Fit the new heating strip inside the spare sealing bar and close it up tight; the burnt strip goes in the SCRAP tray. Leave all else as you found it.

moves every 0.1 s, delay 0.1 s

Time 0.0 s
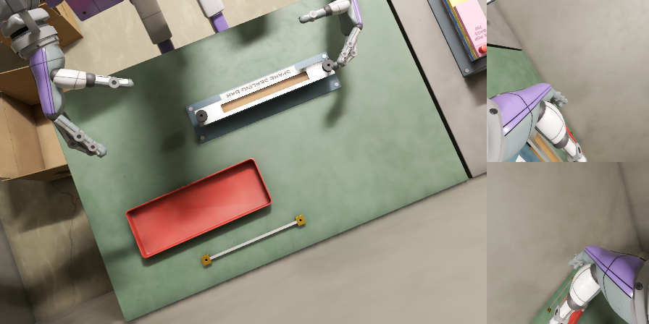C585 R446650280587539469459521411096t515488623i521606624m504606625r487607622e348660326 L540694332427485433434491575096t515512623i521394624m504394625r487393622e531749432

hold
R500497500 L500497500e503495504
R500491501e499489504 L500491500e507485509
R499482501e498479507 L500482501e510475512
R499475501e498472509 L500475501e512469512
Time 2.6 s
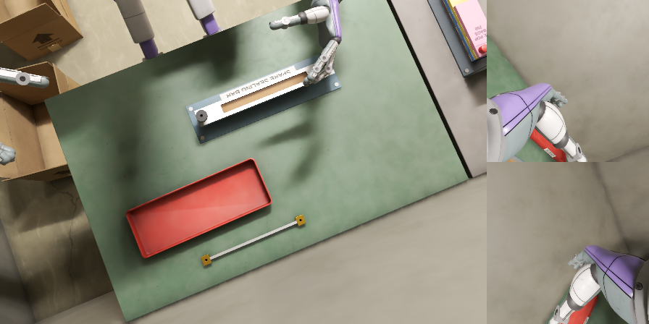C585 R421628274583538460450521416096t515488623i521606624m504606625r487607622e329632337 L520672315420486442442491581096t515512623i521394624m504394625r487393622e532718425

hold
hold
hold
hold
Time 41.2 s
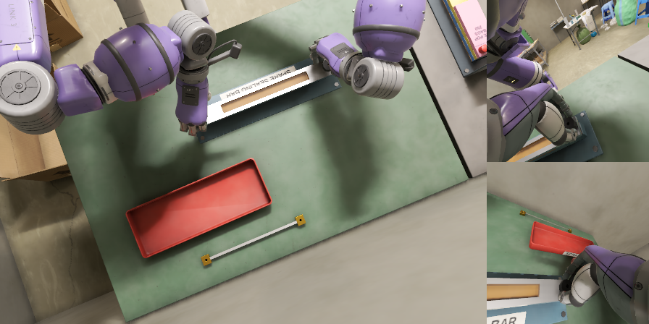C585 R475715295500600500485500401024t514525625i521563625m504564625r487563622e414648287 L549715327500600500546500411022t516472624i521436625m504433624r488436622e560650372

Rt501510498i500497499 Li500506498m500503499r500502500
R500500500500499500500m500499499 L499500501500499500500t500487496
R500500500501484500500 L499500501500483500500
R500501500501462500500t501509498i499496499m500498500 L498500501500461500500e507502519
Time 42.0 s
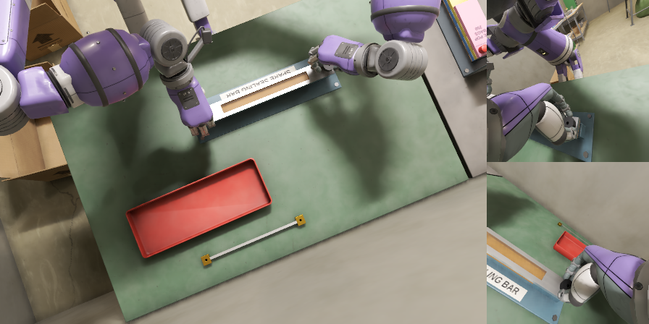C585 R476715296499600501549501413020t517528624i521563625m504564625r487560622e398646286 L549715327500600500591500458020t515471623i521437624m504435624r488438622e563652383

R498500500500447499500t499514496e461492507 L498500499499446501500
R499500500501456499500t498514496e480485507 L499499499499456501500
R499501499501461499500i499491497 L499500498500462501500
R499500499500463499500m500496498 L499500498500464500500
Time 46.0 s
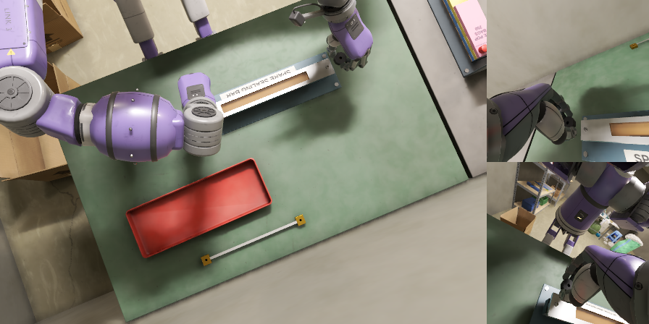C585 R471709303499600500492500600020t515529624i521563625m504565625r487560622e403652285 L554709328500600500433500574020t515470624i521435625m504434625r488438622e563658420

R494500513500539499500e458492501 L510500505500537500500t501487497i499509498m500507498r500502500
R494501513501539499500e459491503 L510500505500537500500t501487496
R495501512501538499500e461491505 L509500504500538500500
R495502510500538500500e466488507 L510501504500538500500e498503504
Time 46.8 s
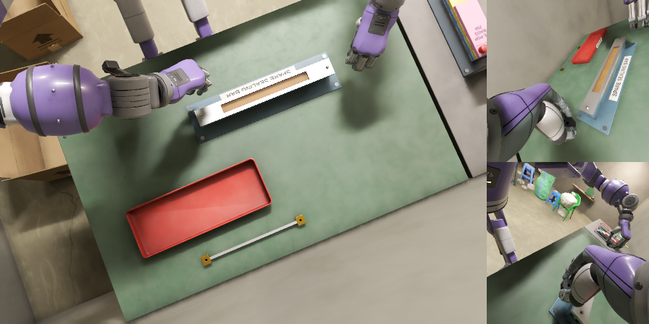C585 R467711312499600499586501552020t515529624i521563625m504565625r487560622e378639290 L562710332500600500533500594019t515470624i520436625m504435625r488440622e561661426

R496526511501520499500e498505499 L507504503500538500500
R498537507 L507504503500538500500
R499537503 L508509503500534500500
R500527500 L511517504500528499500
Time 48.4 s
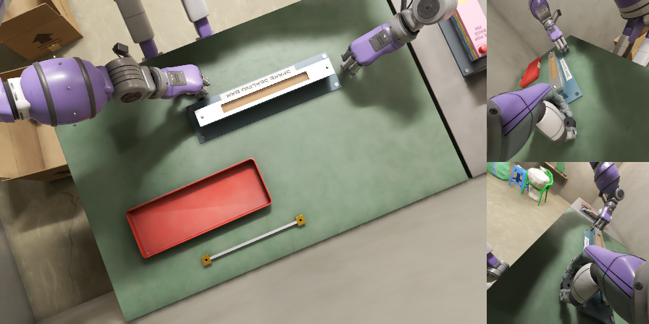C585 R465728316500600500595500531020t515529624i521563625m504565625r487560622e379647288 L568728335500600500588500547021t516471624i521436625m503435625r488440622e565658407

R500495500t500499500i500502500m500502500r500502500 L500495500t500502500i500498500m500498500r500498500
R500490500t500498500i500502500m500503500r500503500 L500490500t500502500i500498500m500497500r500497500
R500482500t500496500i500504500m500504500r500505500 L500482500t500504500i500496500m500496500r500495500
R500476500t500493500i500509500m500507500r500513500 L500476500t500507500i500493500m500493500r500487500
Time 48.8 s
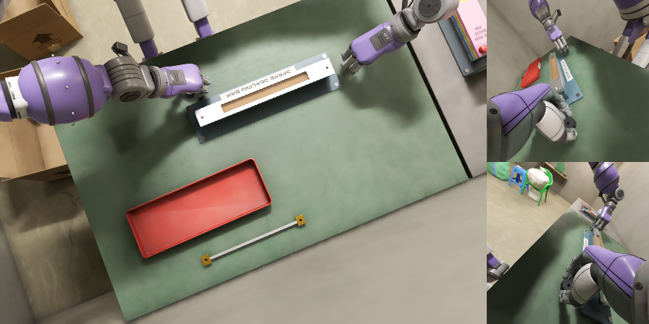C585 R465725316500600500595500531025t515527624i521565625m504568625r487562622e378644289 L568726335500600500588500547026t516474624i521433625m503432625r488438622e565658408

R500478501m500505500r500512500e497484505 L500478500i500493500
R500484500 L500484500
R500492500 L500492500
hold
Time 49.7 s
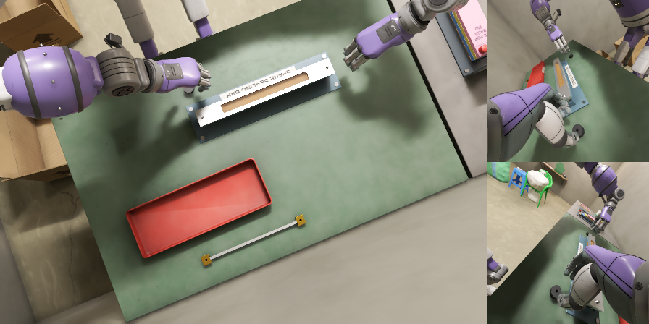C585 R465717316500600500595500531039t515520624i521574625m504574625r487575622e377639290 L568717335500600500588500547040t515481624i521425625m504426625r488426622e565657410

Lt500524500i496475500m501527471r501530476
Lt500527498i495475497m502525456r502532457
Lt500520497i496483497m502513467r500519455
Lt500511498r500506472
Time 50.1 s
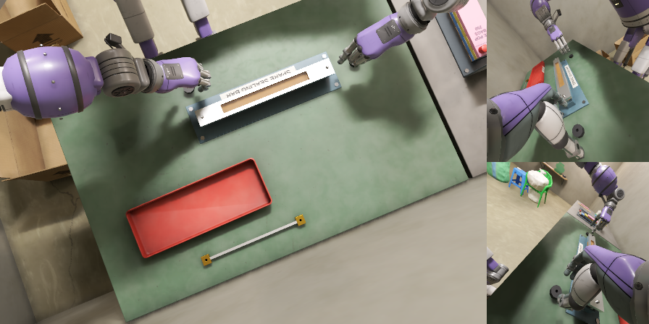C585 R465717316500600500595500531039t515520624i521574625m504574625r487575622e377639290 L568717335500600500588500547067t515509624i516397624m506456582r488460581e565657410

Lm500501494r501501489
Lm500500495r501500494
Rt500499500
Rt500496501i499505501m500496498r500499499
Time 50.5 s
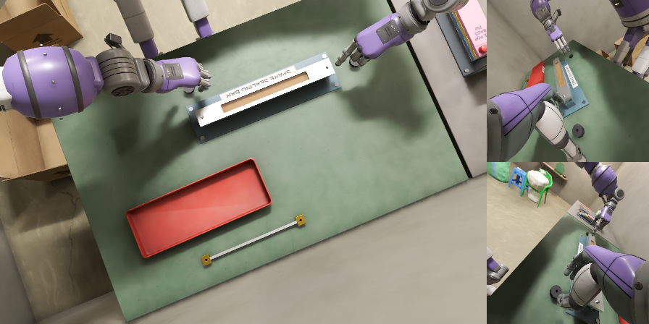C585 R465717316500600500595500531039t515520624i521574625m504574625r487575622e377639290 L568717335500600500588500547072t515512623i515394624m506457575r490460567e565657410

Rt500487502i497515502m500483488r501486493
Rt500476501i495525500m501471468r502470476
Rt500473498i495526497m502476458r502467456
Rt500480497m502487463r503481457
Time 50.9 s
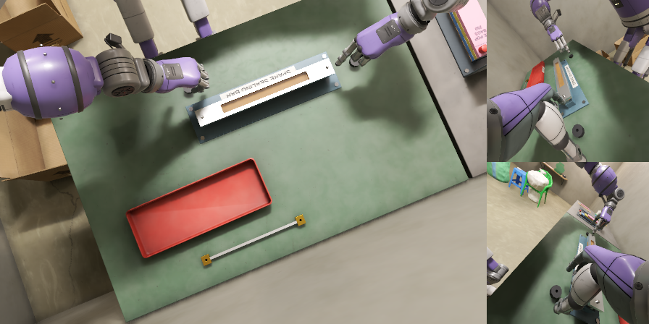C585 R465717316500600500595500531059t515498626i517598626m505546595r489545598e377639290 L568717335500600500588500547072t515512623i515394624m506457574r490460566e565657410

Rr502496471
Rr499501488
Rm500500498r500500494
hold
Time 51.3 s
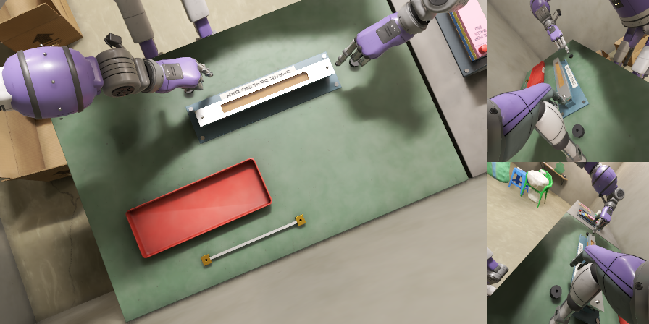C585 R465717316500600500595500531072t515488623i516605624m506543575r490541569e377639290 L568717335500600500588500547072t515512623i515394624m506457574r490460566e565657410

R500499500t500502501i499492502 L500499500t500492502i500508502
R501494499t500508502i499487502r500500499 L499494500t500487502i500514502
R501487497501502500500t501511501i500484501 L498487499500499501500t500484501i500516501
R503483493504509498500t500513501i500488500 L495483497501492504500t500488500i500512500
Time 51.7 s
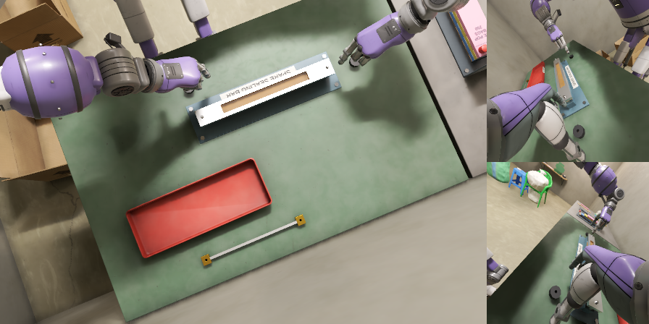C585 R466715315500600501595500530060t515493624i515593626m506543575r490540566e376638291 L567715335499600500588500547053t515500625i515408626m506457574r490460566e565657410

R505484489507517496500i500490499 L491483495503483508500t500491500i500511500
R506489486511525495500t500506499i500495500e488499505 L489489494505475512500t500490500i500505500
R506493484515531494500t500503498i500495500 L489493493506469515500t500494500i500505500
R506498483516534493500t500508499i500496500 L489498493506466516500i500504500
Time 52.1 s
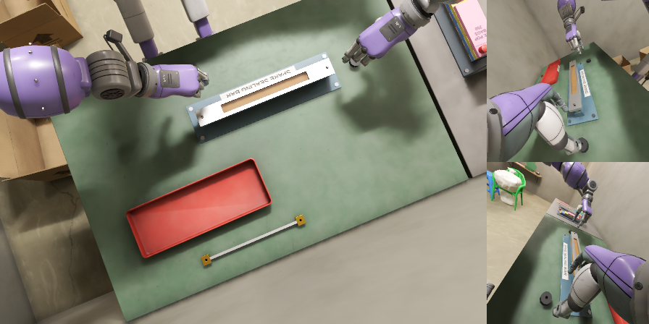C585 R468710311509599514600492497044t515504625i515583625m506543575r490540566e371638292 L563710333484599504568509573037t515489625i515417625m506457574r490460566e564657414

R506500483516535492500t500499500i500498500 L487500493505465517500t500497500i500503500
R506501483516535492500t500505500i500493500m500500498r500500499 L485501494505465517500i500504500
R506501483516535492500t500502500i500499500m500500499r500500499 L485501495506466517500t500500499i500501500
R507502482516535492500t500504500r500499500 L486501495506466517500t500498500i500504500
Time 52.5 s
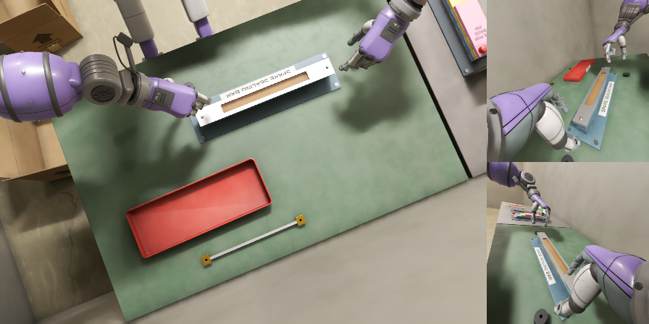C585 R471710304529592527585488448037t515509624i515578625m506543574r490540566e364651293 L556709330460592497522512597032t515486625i515421625m506457574r490460566e562660423

R506502483516535492500t500504500m500500501r500500501 L486503495506465517500t500499500i500499500
R505504487515535493500i500498500e501525498 L487505496506465516500t500499500
R504508489514533493500t501509499i501490499m500500498r500501498 L489507497505468516500e491507519
R505516491510523495500t501500500i500499500m499500500r500500499 L490515497503477512500e494506510
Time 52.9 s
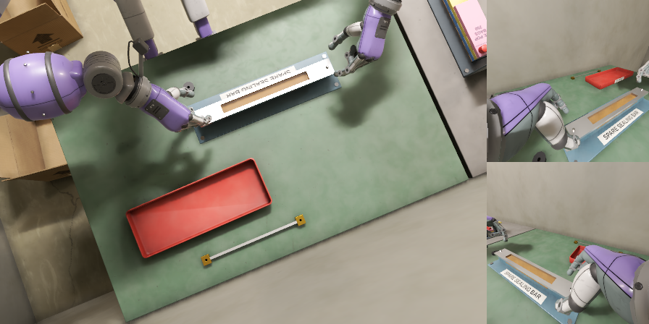C585 R474711298552582526549496413032t515513624i515577625m506543574r490540566e364663292 L550711327445582481472504596032t515486624i515421625m506457574r490460566e558663432

R505523492506512497500t500501500i500503500m500500501 L491523496502488506500e499504501
R504522494502505499500m500500501r500500501 L494523497501495502500
R501519498t500503500i500497500r500500501 L498519499t500497500i500503500
R500510501500500500500t500508500 L500510501t500492500i500508500
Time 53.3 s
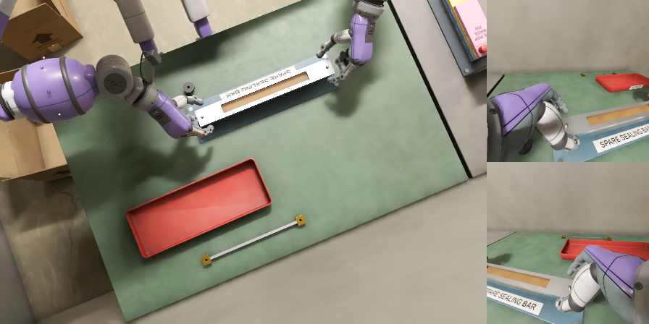C585 R476719296557579524538500408031t515515624i515578625m506543574r490540566e366670292 L548719326443579476461500592032t515485624i515421625m506457574r490460566e558664432

Rt500505500 Lt500498500i500502500
Rt500505500i500496500 L500500500t500492499i500507499m500500498r500500499
Rt500504500i500496500 Lt500498500i500504500m500499500r500500499
Ri500496500 Lt500497500i500505500r500500501
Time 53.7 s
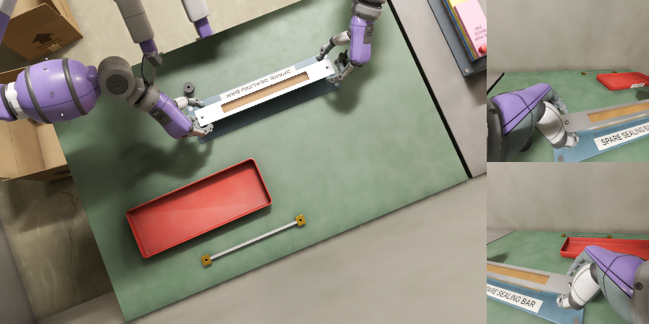C585 R476720296557579524539500408023t515520625i515573625m506543574r490540566e366670292 L548720326443579476461500592023t515480624i515427625m506456573r490460565e559664432

Rt500502500i500497500 Li500503500m500500501r500500501
Rt500509498i501491498m500500498r500500498 Lt501491498i501509498m500500498r500500498
Rt501515496i502485496m500500497r500500497 Lt501484497i502515497m500500497
Rt501517496i502484496m500500497 Lt501483496i502515496m500500497r500500497
Rt501518496i502483496m500500497r500500497 Lt501482496i502517496m500500497r500500497
Rm500500497r500500497 Lm500500497r500500497
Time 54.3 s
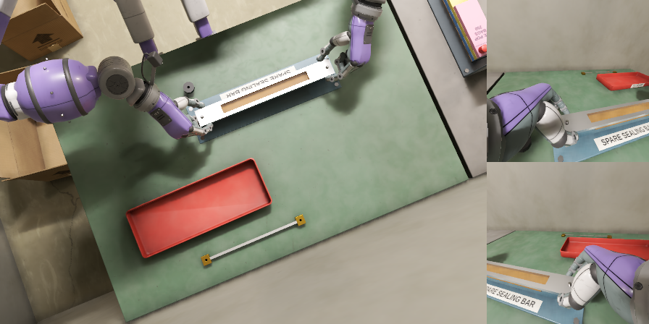C585 R476720296557579524539500408021t515522624i515571625m506543571r490540563e366670292 L548720326443579476461500592021t515478624i516429625m506456571r490460563e559664432

Rm500500497 Lm500500497r500500497
Rt501517496m500500497r500500497 Lm500500497r500500497
hold
R500499500m500500497r500501497 L500499500m500500497r500499497
R500494500 L500494500
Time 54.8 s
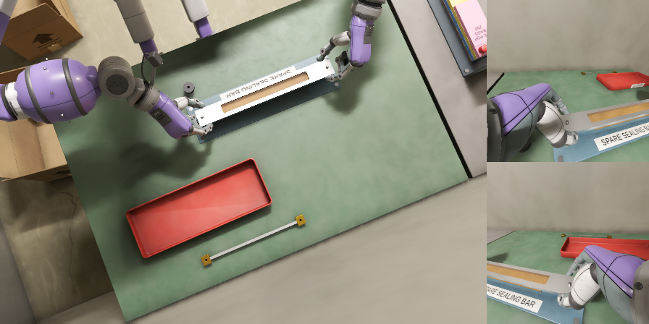C585 R476720296557579524539500408021t515522624i515571625m506543566r490541559e366670292 L548720326443579476461500592021t515478624i516429625m506456566r490459559e559664432

R500488501m500500497r500501498 L501488501m500500497r500499498
R503481505 L503481506
R507478513 L507479514m500499498r500499499
R514485528t502517496m500501499r500501499e523495490 L515485528
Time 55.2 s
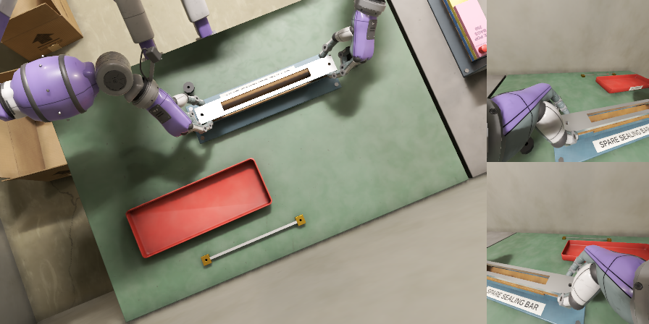C585 R477714298557579524538500408021t515522624i515571625m506543564r490542557e368667291 L549714328443579476461500592021t515478624i516428625m506456563r490458557e557664435

R521494540 L521494540
R524499547 L525499547e477515533
R525500548 L525500548
R525500549e563515494 L525500548
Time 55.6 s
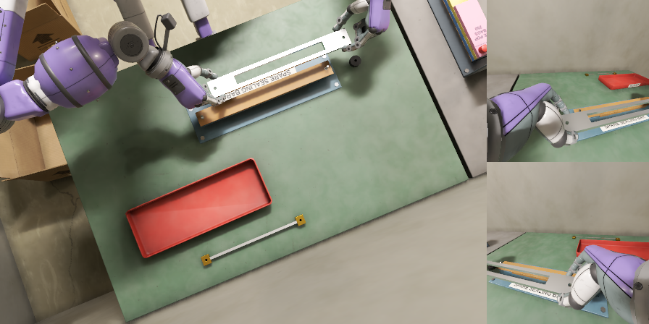C585 R487712316556579524539500408021t516522624i515571625m506544563r490543556e387671286 L558712347443579476461500592021t515478624i516428625m506455563r490458556e548669449

R524502547e564515500 L524502547
R523510545e561520506 L523510545
R521520540e554525512 L521520540
R515530529e536527514 L516530529
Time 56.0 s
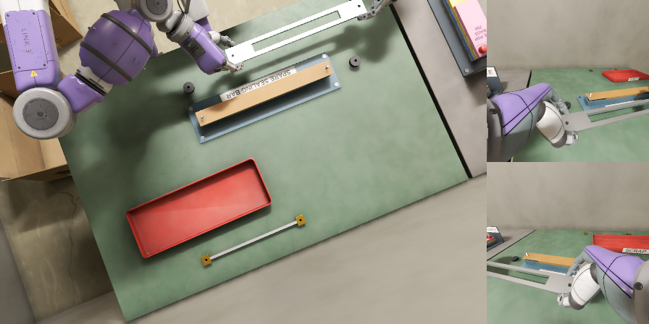C585 R496716335557579524539500408021t516522624i515571625m506544563r490543556e412679288 L568716365443579476461501592021t515478624i515428625m506455563r490458556e540674456

R509534517e517525512 L509534517
R503530508e504519508 L503529507
R500520502 L501520502
R500513500 L500514500
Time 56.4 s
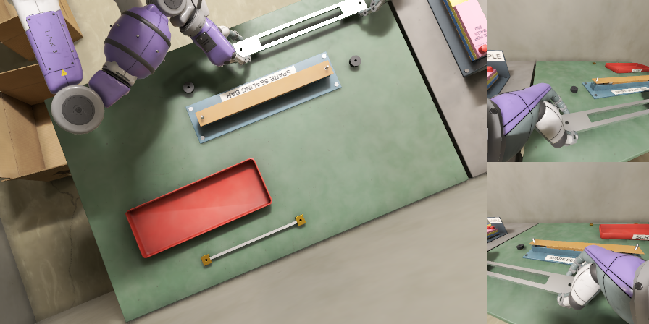C585 R498728340557579524539500408021t515522624i515571625m506544563r490543556e416688292 L570728370443579476461500592021t515478624i515428625m506455563r490458556e540676456

R500510500 L500510500
L500505500
hold
hold
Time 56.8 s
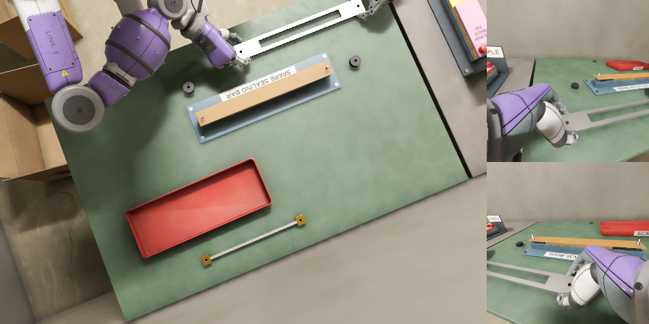C585 R498730340557579524539500408021t516522624i516572625m506544563r490543556e416689292 L570730370443579476461500592021t516478624i516428625m506455563r490458556e540677455

Rt500513497i501487497 Lt500488498i501513497r500499500
Rt500504499i500496499 L499502500t500496499i500505499r500499500
R500501500t500499500i500501500 L499501500t500501500i500499500r500501500
R500500500t500499500 L499500500t500501500i500499500r500501500
R500496500t500498500i500502500 L499496500t500502500i500498500
R500490499t500498500i500503500 L499490500t500502500i500498500
R500480499t500494500i500506500m500500502r500499502e504487496 L499479499t500506500i500494500m500500502r500500502
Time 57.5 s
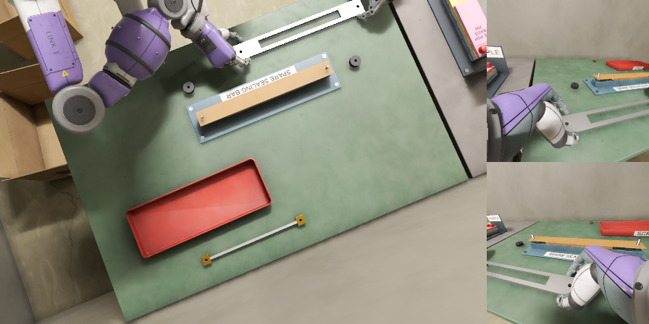C585 R498729340557579524539500408024t516520624i516573625m506544563r490543556e416688292 L570729370443579476461500592024t516480624i516426625m506455563r490458556e540676456

R500472496t499495500m500499506r500499505e503481494 L498469497m500501506r500501505
R498464488t499496500m500498507r500498506e495473490 L492462488t499505500m500502507r500502506
R496462478499500502500t499500500i499500500m500499507r500498506e486468487 L484462479501500499500t499500500i499501500m500501507r500502506
R494469465498500504500m500500506r500499505e474468487 L475471468501500498500m500500506r500501505
